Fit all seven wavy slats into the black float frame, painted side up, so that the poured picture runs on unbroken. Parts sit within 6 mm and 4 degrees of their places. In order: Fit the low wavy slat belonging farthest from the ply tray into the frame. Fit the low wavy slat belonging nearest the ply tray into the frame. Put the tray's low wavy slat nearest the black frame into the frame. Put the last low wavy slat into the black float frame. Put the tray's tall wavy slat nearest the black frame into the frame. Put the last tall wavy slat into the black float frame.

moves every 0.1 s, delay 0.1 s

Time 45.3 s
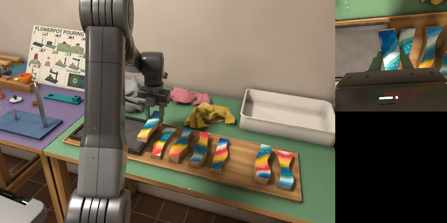C530 R486644478502600502595499470043e469530404

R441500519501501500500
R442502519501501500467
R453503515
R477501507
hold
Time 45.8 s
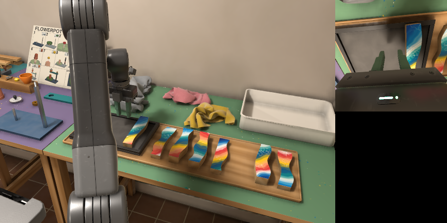C530 R458645487502600503595499469033e456533409

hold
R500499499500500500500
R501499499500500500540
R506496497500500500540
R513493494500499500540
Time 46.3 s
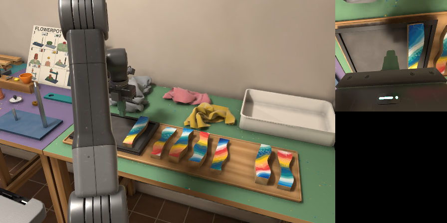C530 R458644487502600503595499469001e455533409

R521490492499499501540
R527488491498499501532
R531490491498499501500
R528493490499498501500
R521496492
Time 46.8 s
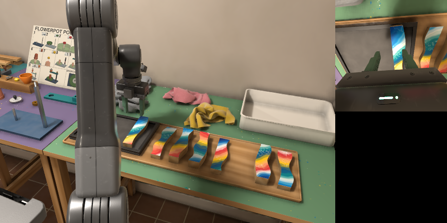C530 R471640484500600501596500471055e461531406

R513498495
R506499497499500500500
hold
hold
hold
hold
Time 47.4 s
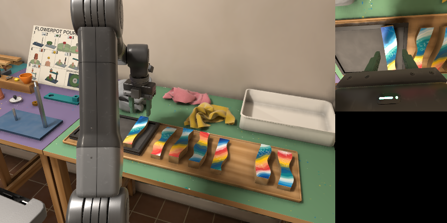C530 R476639482500600500596500472055e464530405

R501500499
hold
hold
R500502498501500500500
R500505498
R500507499502500501500
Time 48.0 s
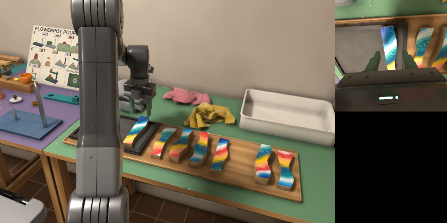C530 R476640482500600501596500472055e464531405

R500509499503500501500
R501510498503500501500
R500511498503500501500
R500512498
R500512499
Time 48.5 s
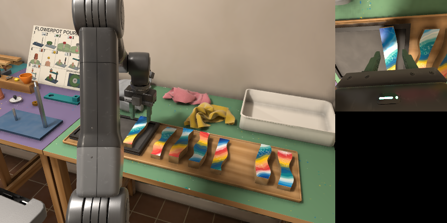C530 R476646482498600505596503472055e464531406

R500513500501500500500
R500513500
R500511499
R500508499
hold
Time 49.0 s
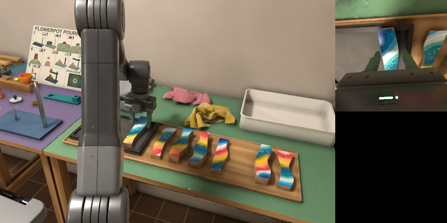C530 R476653482498600506596504472055e464534410

R500500499
hold
R500499499500500500460
R500499499500500500460
R500499499500500500460
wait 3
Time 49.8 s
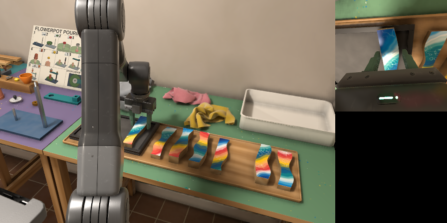C530 R476654482498600506596504472055e464534410

R501499499500500500460
R501500499500500500490
R500500499500500500490
R500499499500500500490
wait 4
R500494499
R500488499
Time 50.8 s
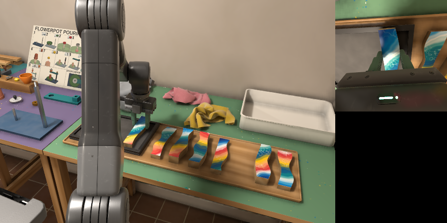C530 R476653482498600505596503472043e464534410

R499480499
R495476500
R484480504
R472487508500501499500
R459496513
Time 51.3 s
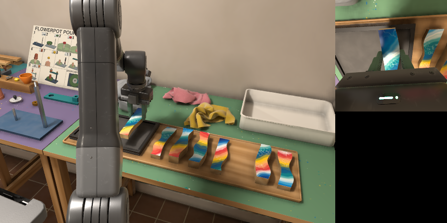C530 R469643484499600506596503471043e461531406

R449502516500501499500
R443505517500502499500
R442506517
R446505516500501500500
R453504514500501500500
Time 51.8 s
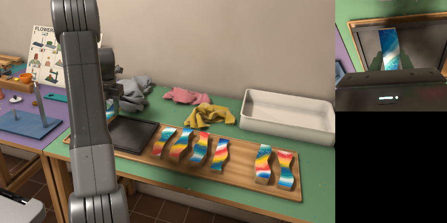C530 R442646493501600505595501469043e449536411

R466503510500501500500
R479502506
R490500502
hold
hold
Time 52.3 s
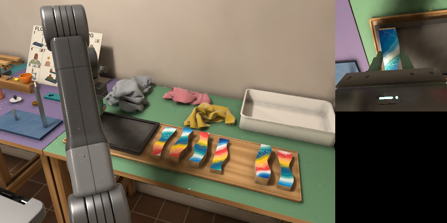C530 R428647497501600505595500468043e441541416

hold
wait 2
R501500499
R501502499
R501504498
R500505498501499500500
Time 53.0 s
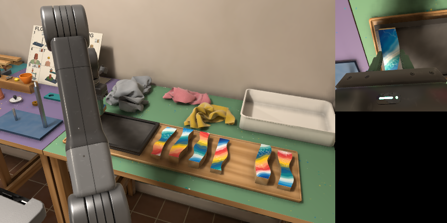C530 R429649497501600505595500468043e441541416

R500505498
R500504498
R501504498
R501505498
R501505499
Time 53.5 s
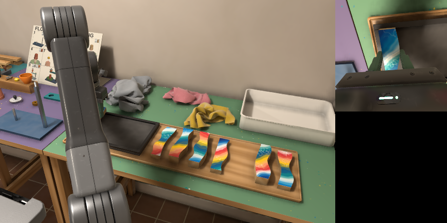C530 R429652496501600505595501469043e440542417

R500503498
R499501496
R499500496499500500500
R500501498497500501500
R500503499496500501500
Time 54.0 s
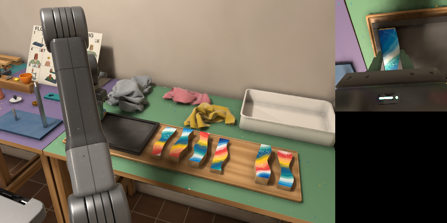C530 R428653496501600503595500469043e440543418

R499503500497500501500
R498502500
R499502500
R500501500500500500500
hold
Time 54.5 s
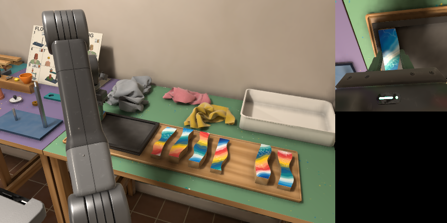C530 R428655496500600501595500469043e440545420

hold
R500499499
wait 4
R501499499500500500514
R501499499500500500511
hold
